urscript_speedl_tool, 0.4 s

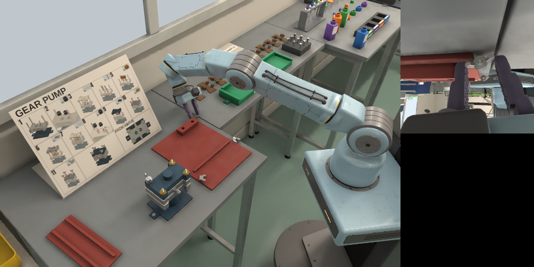R -33 858 1031, 36 82 -45, 64 13 76, 30. Base. Camera 884, 0 68 73, 100 0 0

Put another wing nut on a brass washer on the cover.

speedl(in_tool([-0.103, -0.104, -0.042, -0.01, 0.45, -0.20]), a=5)
rq_move(255)
set_base([0.000, 0.000, 0.000])
